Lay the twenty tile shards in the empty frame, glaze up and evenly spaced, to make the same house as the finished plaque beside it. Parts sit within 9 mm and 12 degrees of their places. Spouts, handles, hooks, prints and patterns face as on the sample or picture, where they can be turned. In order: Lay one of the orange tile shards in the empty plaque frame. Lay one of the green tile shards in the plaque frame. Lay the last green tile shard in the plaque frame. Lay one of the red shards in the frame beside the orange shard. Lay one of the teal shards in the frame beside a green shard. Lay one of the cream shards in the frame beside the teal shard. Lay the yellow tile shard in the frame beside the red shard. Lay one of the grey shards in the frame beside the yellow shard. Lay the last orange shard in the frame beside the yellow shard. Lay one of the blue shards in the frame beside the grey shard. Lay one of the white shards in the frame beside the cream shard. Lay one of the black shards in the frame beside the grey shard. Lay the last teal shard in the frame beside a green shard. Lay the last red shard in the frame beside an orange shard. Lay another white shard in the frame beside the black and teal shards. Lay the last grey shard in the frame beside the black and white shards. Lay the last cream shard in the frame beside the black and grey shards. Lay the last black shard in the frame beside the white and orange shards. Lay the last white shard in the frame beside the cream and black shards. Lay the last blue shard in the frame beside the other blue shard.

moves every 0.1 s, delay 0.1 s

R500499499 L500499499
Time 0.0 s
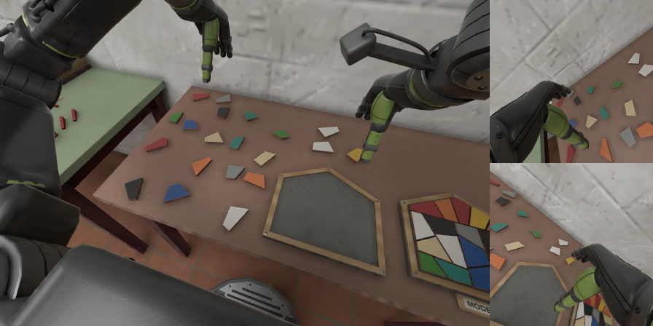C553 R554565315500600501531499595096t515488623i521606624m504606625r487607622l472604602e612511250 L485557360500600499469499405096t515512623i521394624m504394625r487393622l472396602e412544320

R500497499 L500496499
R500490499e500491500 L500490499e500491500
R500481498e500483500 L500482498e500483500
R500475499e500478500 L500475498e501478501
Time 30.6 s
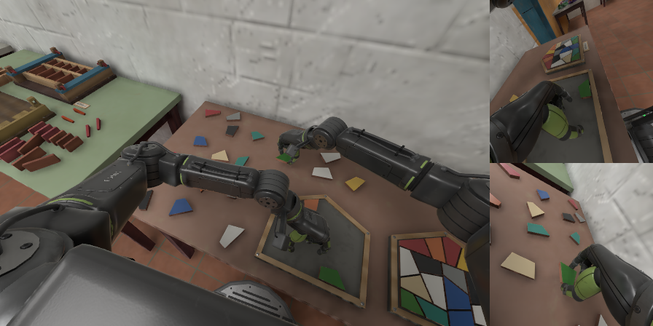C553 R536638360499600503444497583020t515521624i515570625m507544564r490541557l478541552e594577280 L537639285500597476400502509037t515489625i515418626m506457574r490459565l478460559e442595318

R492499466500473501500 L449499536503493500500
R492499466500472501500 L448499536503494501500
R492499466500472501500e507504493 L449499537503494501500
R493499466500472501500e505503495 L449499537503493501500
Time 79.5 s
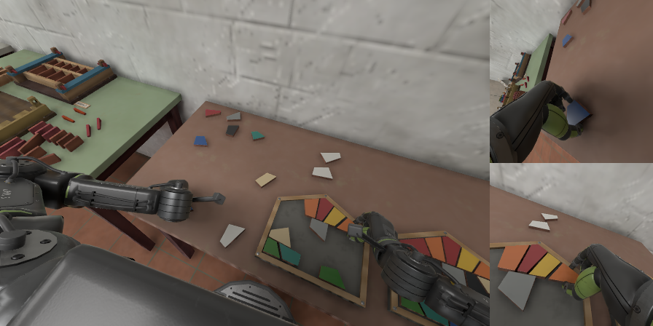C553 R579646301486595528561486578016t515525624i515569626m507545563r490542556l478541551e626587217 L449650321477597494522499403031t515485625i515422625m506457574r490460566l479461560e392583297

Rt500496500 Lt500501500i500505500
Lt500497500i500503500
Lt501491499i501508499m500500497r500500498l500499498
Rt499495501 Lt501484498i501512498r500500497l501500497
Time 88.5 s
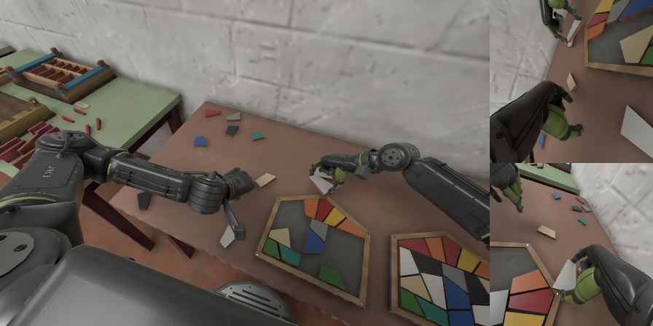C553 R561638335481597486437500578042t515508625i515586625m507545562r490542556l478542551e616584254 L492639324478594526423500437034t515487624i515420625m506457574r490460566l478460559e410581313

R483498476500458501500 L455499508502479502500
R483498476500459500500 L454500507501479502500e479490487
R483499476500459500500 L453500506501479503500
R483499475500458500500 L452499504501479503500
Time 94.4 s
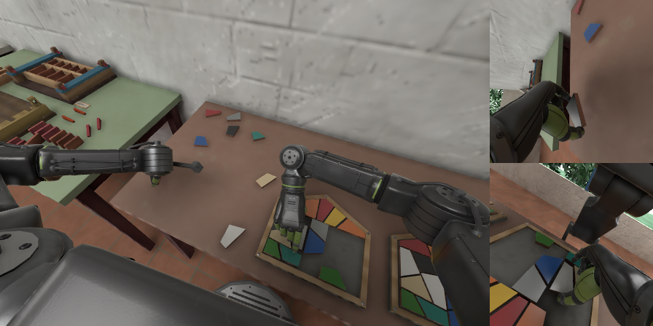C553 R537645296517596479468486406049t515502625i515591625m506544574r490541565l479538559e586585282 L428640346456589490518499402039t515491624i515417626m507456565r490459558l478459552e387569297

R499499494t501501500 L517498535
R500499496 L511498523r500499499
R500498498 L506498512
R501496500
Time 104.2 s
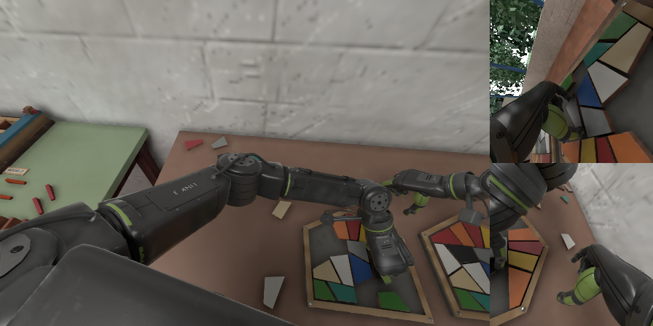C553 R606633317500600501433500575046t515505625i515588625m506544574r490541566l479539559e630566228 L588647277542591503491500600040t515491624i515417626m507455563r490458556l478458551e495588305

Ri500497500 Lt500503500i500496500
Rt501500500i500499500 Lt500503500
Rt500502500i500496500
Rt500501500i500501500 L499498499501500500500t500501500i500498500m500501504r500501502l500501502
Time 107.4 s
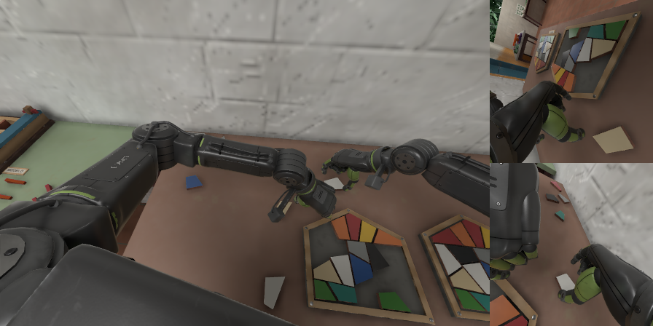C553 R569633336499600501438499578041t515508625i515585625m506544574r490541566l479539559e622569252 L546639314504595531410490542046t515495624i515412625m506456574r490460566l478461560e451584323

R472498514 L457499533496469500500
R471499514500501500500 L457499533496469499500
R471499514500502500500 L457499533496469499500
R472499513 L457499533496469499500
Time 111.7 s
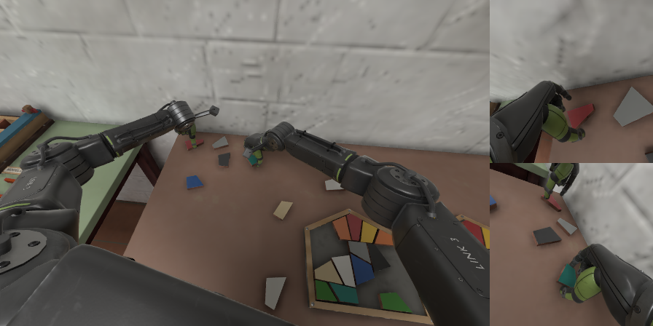C553 R508649369499600501445499584027t515517624i515575625m506544574r490541565l479539559e567581289 L449644389500600500537500407046t515495624i515412625m506456574r490460566l478461560e406585308

Ri500504500
Rt500505500i500495500 Lt500495500i500505500
Ri500495500
Ri500495500 Li500505500
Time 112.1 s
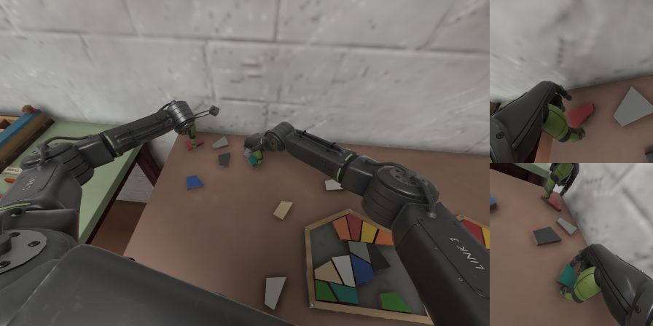C553 R508649369499600501445499584028t515517625i515576625m506544575r490541566l478539560e567581289 L449644389500600500537500407043t515493624i515414625m506456574r490460566l478461560e406585308

Rt500499500i500496500
Rt500504499m500500499r500500499l500500499 Lt500494500i500507500m500500498r500500499l501500499
Rt501510498i501491498m500500497r500500497l501500497 Lt500498500i500502500m500500499r500500501l501500500
R500497498t501516497i501487497 Lt501493500i501506500m500500498r500500499l500500499
R500491498m500500497r500500497 Lt500502500i500497500m500500501r500500501l500500501
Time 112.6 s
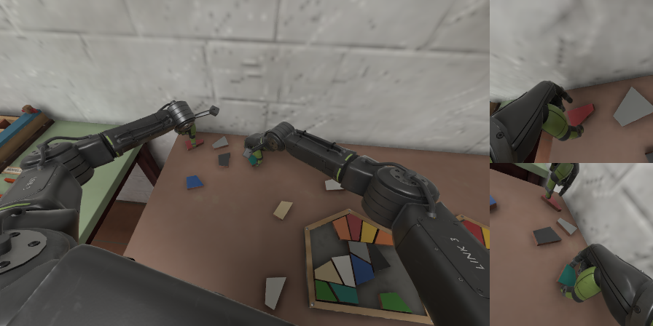C553 R508649369499600501445499584024t515519624i515574625m506544573r490541565l478539559e567581289 L449644389500600500537500407034t515487624i515421625m507456573r490460565l479461559e406585308

R502483498500499500500i501487498m500500497r500500497l501500497
R506476493500496500500m500500497
R511474486500492500500m500500497r500500497e524486499 Li500498500
R520480477500486500500i502486497m500500497r500500497l500500498
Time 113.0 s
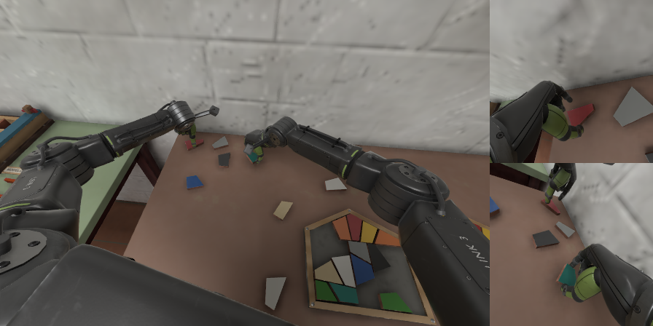C553 R509643368499600501443499582023t515520624i515573625m506544569r490540562l479539555e571578290 L449644388500600500537500407036t515488624i515418625m506456574r490460566l479461560e406585308

R527489467500480501500
R533496460501475501500m500500497r499501497l500501498
R536499456500472501500
R537499455500471501500t501515497m500500497l500501499
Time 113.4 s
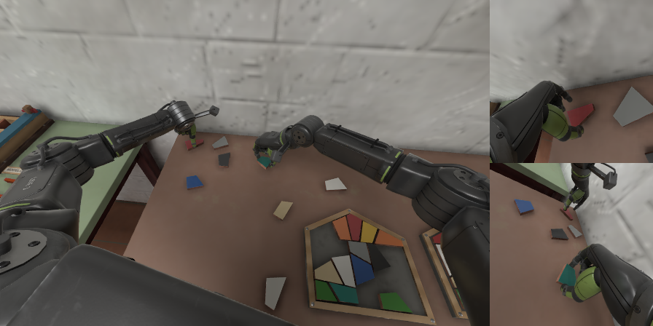C553 R519638355499600502423498564023t515520624i516573625m506544566r490540559l479540553e589577284 L449644388500600500537500407037t515489624i515418626m506456574r490460566l479461560e406585308

R537500455500471501500
R537500455500471501500m500501498r500501499l500501499e529504475
R537500455499470502500e525502476
R537499455499470502500e522501477
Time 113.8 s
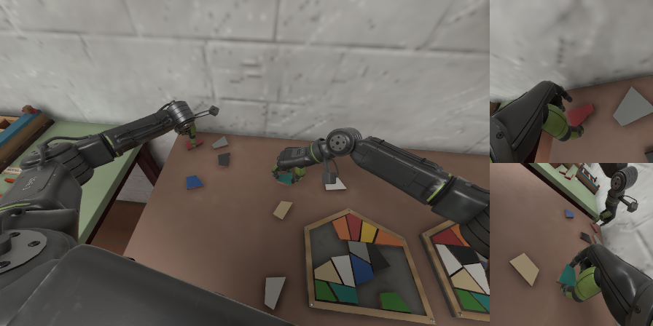C553 R535638337497600503404497526023t515520624i516573625m506544563r490541557l478541552e604579272 L448644389500600500537500407037t515489624i515418626m506456574r490460566l479461560e406585308

R537500455499471501500r500501499
R537500455499471501500
R537500455499471501500
R537500455499471501500
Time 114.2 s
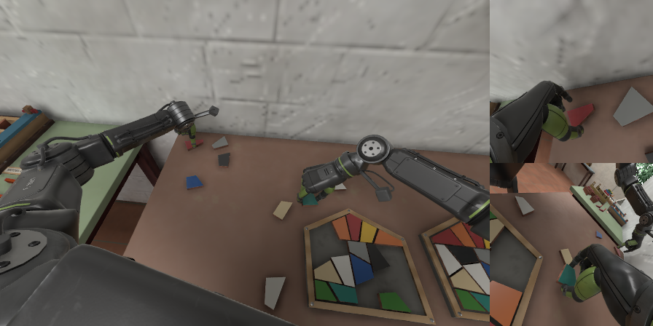C553 R550638318495600501402495483023t515520624i516573625m506545563r490542556l478541551e613579262 L448645389500600500537500407037t515489624i515418626m506456574r490460566l479461560e406585308

R537500456498471501500e514493482
R537500456498470500500e513491484
R538499456499470500500e513491482
R537499455498471501500
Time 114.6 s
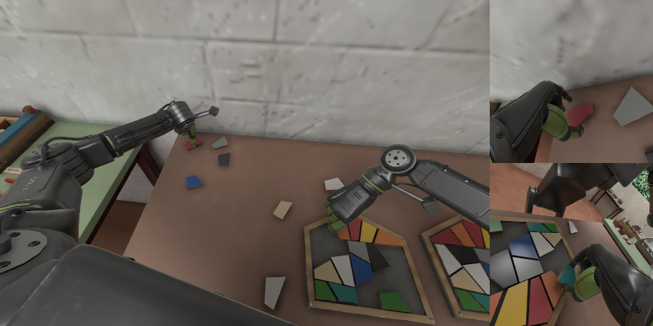C553 R566638299495600498418495443023t515520624i516573625m506545563r490543556l478541551e620577253 L448645389500600500537500407037t515489624i515418626m506456574r490460566l479461560e406585309

R537500455498471500500
R537501455498471500500
R537500455498471500500
R537501455498471500500
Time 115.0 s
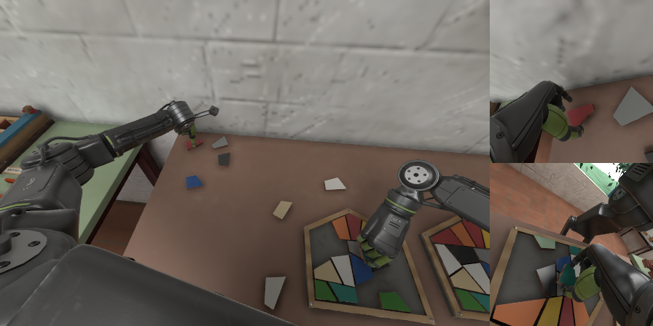C553 R582638281496600495449494414023t515520624i516573625m506545563r490543556l478541551e626574243 L448644389500600500537500407037t515489624i515418626m506456574r490460566l479461560e406585309

R535503457498472500500
R529506464498476500500
R523507472499481499500e505493483
R515506482499488499500
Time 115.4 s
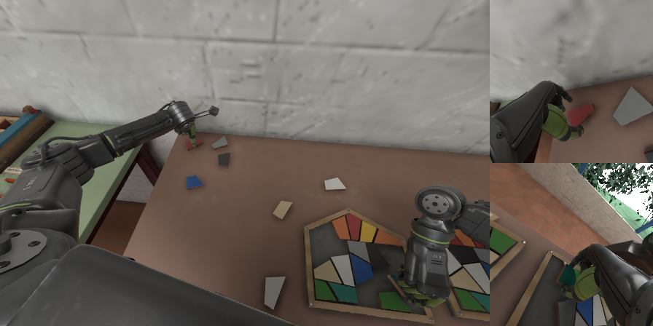C553 R597640263498600492487492401023t515520624i516573625m506545563r490543556l478541551e630571231 L448644389500600500537500407037t515489624i515418626m506456574r490460566l479461560e406585309

R507503491499494499500
R502501496
R500500498500500500500
L500499499
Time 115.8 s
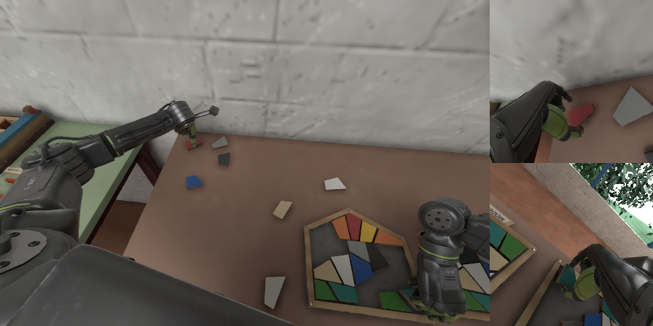C553 R601642258500600491499491400023t515520624i516573625m506545563r490543556l478541551e630569228 L448644389500600500537500407037t515489624i515418626m506456574r490460566l479461560e406585309

hold
hold
Rt502514497
R500499500
L499499499
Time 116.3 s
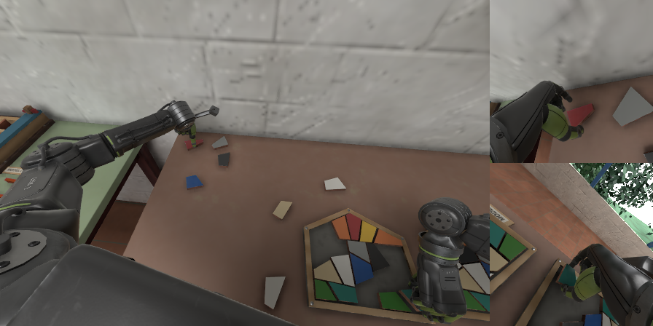C553 R601642258500600491498491400023t515520624i516573625m506545563r490543556l478541551e630569228 L448644389500600500537500407037t515489624i515418626m506456574r490460566l479461560e406585309

R499499500
hold
hold
hold
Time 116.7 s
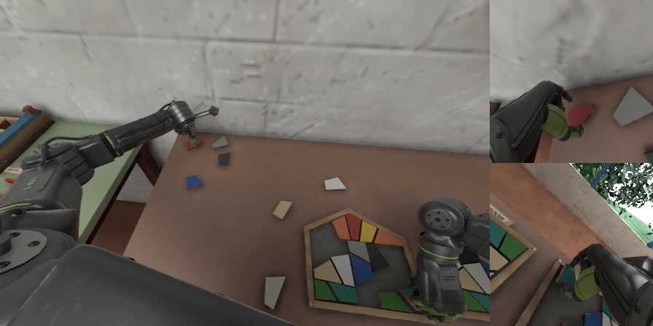C553 R601642258500600491498491400023t516520624i516573625m506545563r490543556l478541551e630569228 L448644389500600500537500407037t515489624i515418626m506456574r490460566l479461560e406585309

R501503499 L500504499t500495500i500505500
R501506498500500501500 L500509499
R501507498 L500511499t500495500i500505500
R500507499501500501500 L500510500t500496500i500504500
R499505499 L500507500t500499500i500502500l500500499
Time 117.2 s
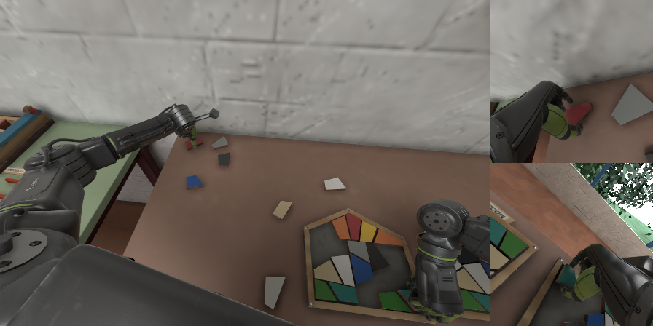C553 R601644258499600491498491400023t516520624i516573625m506545563r490543556l478541551e630570228 L448648389500600500537500407030t515485624i515422626m506456574r490460566l479461560e406586309

R499502499 L500504499t500495499i500507499m500500499r500500499
R500500499 Lt500498500i500503500m499500500
L500500499t501493499i501508499m500500498r500500498l500500499
Lt500501500i500497500m500500501r500500501l501500500
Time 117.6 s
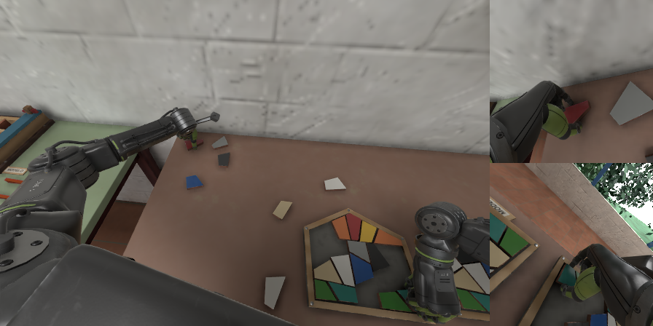C553 R601646258499600492498492400023t516520624i516573625m506545563r490543556l478541551e630571228 L448650389500600500537500407024t515481624i515428625m506456574r490460566l479461559e407587309

Lt500501500m500500501r500500501l500500501
hold
Rt501511498i501490498 Lt500496500i500504500
Rt500504500i500497500 Li500504500
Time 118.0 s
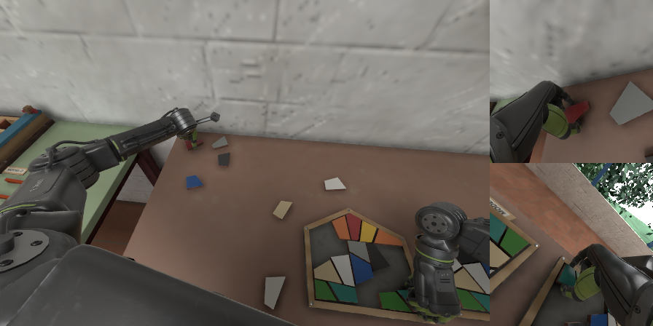C553 R601646258499600492498492400023t516520624i516573625m506545563r490543556l478541551e630571228 L448651389500600500537500407025t515480624i515425625m506456574r490460566l479461560e407587309

Rt500499500i500501500
Rt500497500i500503500 Lt500501500i500504500
Rt500497500
Lt500501500i500499500
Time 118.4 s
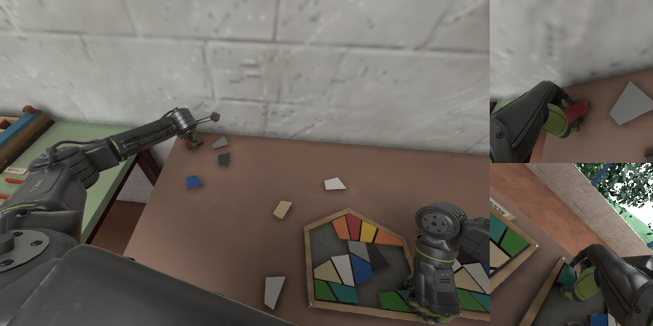C553 R601646258499600492498492400026t515518624i516575625m506545563r490543556l478541551e630571228 L448651389500600500537500407019t515477624i516429625m506456574r490460566l478461560e407587309

Ri500501500m500499503r500499502l500499502 Lt500495499i500503499m500500499r500500499l501500499
Rm500499506r500499504l500499504 Lt500491499i500506499m500500497r500500497l501500497
Ri500501500l500499503 L500497499t500493499i500505499
R500494499m500500506r500499506l501499505 L500491499m500500497r500500497
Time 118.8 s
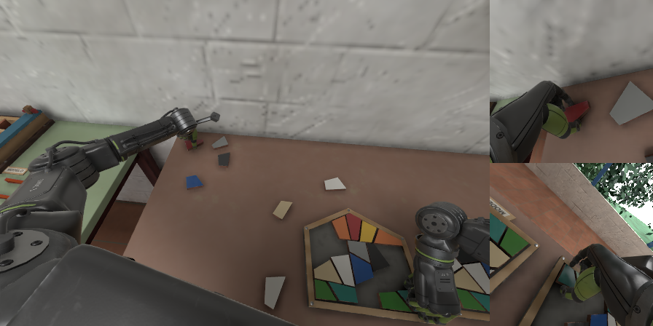C553 R601646258499600492498492400028t515516624i516577625m506544565r490542558l478540553e630571228 L448651389500600500537500407018t515477624i516431625m506456573r490460565l479461559e407587309

R499489500m500500506 L500483498t501494499i501506499m500500497r500500497l500500498
R498484503500502500500r500499505l501499504 L504476495500504500500m500500497l500500498e493488501
R497483507500505501500m500500503r500500502l500500502 L511474490500510500500t501493499i501507499m500500497r500500497l500500498
R496487514500508501500r500500502 L520480483499517500500t501491499i501509498m500500497r500500497l501499498
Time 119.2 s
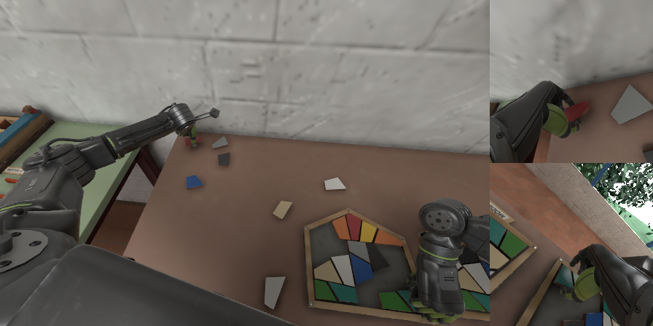C553 R601642259499600492497492400029t515516624i516577625m506543573r490540564l479539558e630569228 L449645388500600500535500406018t515476624i516431625m506456569r490460561l479461556e405585309

R494493521501511502500l500500501 L528489476499525500500t501490498i501510497m500500497l501499498
R493498526501513502500 L534496471499531500500t501489498i501511497m500500497r500499498l500499498
R492499528502514502500 L538499467499534500500t501487497i501512497m500500497r500499498l500500498
R491499529502515502500 L540499466499535500500i501513497m500499498l500500498
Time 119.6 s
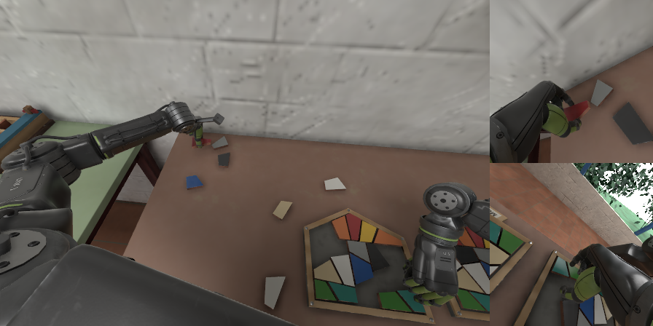C553 R598639268495600493482492402029t515516624i516577625m506543574r490540566l479539560e630570232 L460639379499600499501499400017t515476624i516432625m506456566r490460559l479460553e401582306

R491499529502515502500 L539498467499535500500t501486497m500499498r500499499l500499498
R491500529502515502500 L539498467499535500500r499499499e502496504
R491500528502515502500 L540499466498535500500e506496507
R492499528503515502500 L539499466499535501500
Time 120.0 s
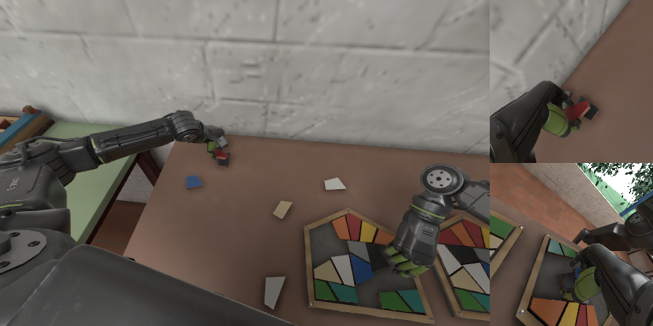C553 R594638281490600497461494408029t515516624i516577625m506543574r490540566l479539560e627572240 L478639365498600498450498413017t515475624i515432625m506455563r490459557l478459551e400581306

R492499529503514502500 L539499466499535501500i502514497r500498499
R491499529502514501500 L540498467499535501500
R491499528502515501500e494500515 L539498467500535501500
R491499528503515501500 L539499467500535501500
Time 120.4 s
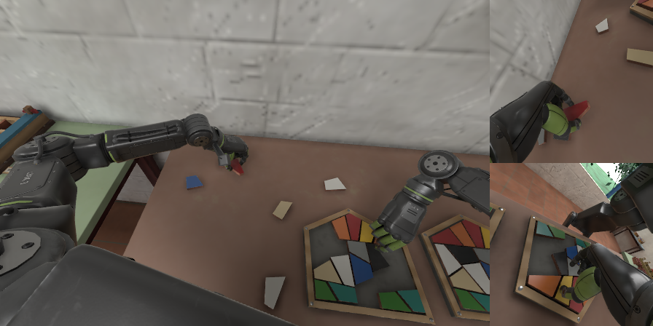C553 R591639294488599502442495419029t515516624i516577625m506543574r490540566l479539560e624574246 L495639350496600498413495450017t515475624i515432625m506455563r490457556l478458551e406581311

R491499528504515501500 L539499466500535501500
R491499528503515501500 L539498466500535501500
R490499529503515501500 L539498466500536501500
R490499529503515501500 L539499466500536501500
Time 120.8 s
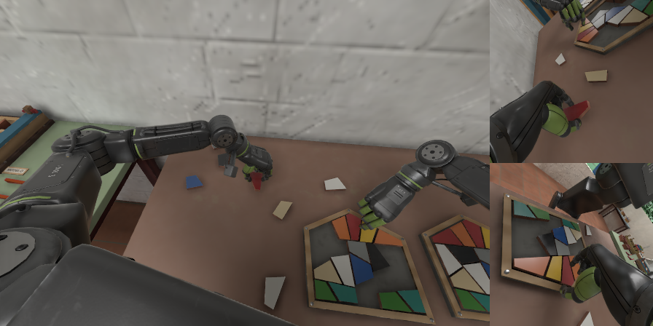C553 R587638307487599509425496434029t515516624i516577625m506543574r490540566l479539560e622575251 L512639336494600501400494501017t515475624i515432625m506455563r490457556l478458551e418583317

R491499528503515501500 L538499467501535501500e547501513
R490499528503514500500 L538499466501535500500
R490498529504514500500 L539498466501535500500
R490498529504515500500 L538499466501535500500
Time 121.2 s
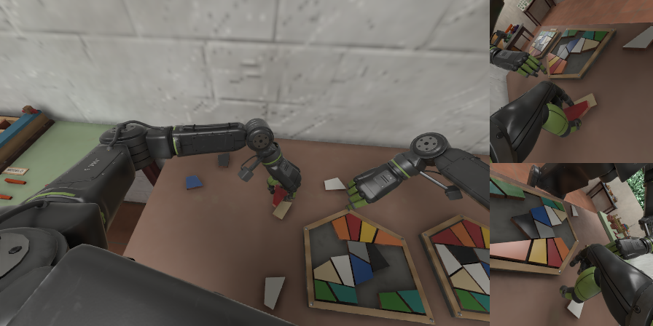C553 R583639320489598515412497453029t515516624i516577625m506543574r490540566l479539560e618576256 L529639322494600505415493552017t515475624i515432625m506455563r490457556l478458551e438585322

R490499528503515500500 L538499467501535500500
R490501527503514499500 L537500467501534500500
R490503526503514499500e491501512 L536501467501533500500t500486496
R491507521503511500500 L530504472502529500500
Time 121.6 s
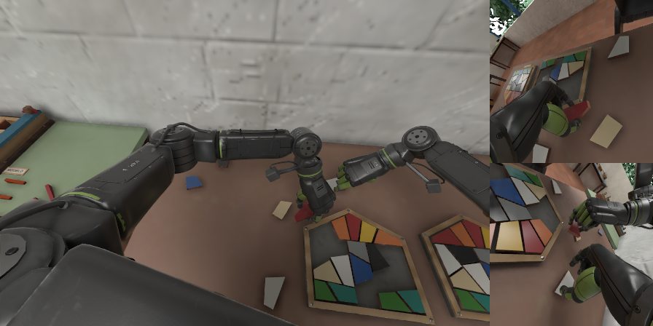C553 R579639333493597521404499473029t515516624i516577625m506543574r490540566l479539560e614578261 L546639307498600508452492588017t515475624i515432625m506455563r490457556l478458551e464585321

R493509516502508500500 L523505479502522500500
R495508508501505499500 L514504487501514499500
R497505503 L506503493500507499500
R498502500
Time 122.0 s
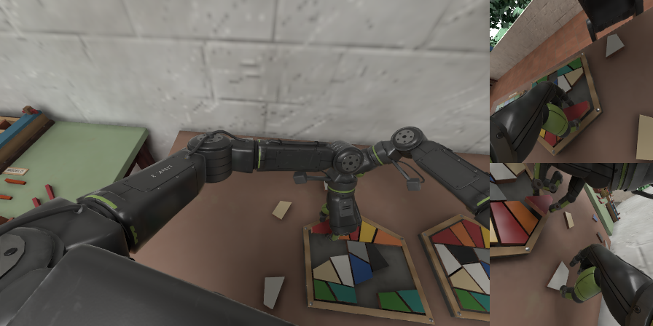C553 R576643341496597524401500486029t515516624i516577625m506543574r490540566l479539560e611579264 L557642298501599510485490598017t514475624i515431625m506455563r490457556l478458551e482585315

hold
hold
L499498499500500500500
hold
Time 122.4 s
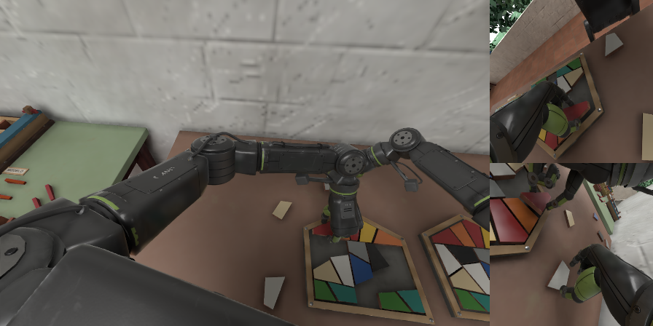C553 R576643341497597525401500486029t515516624i516577625m506543574r490540566l479539560e611580264 L557642297501599510486490599017t514475624i515431625m506455563r490457556l478458551e483585314

hold
R498498499 L498499500
hold
R498498499
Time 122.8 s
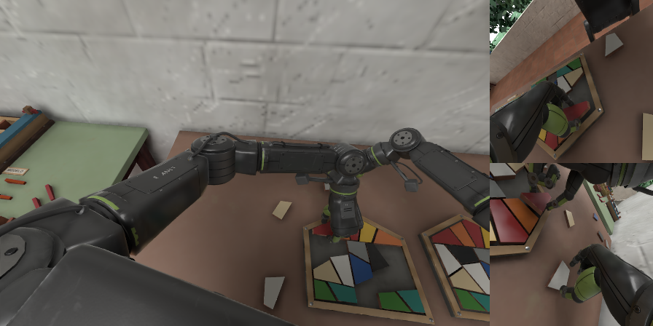C553 R576643341496597525401500486029t515516624i516577625m506543574r490540566l479539560e611580264 L557642298501599510487490599017t514475624i515431625m506455563r490457556l478458551e483585315

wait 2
R499500499t500494500i500506500 L497501499501500499500
R499502499t500489500i500511500 L496505498501500498500
R498503499 L497507499
R498503500 L498507499
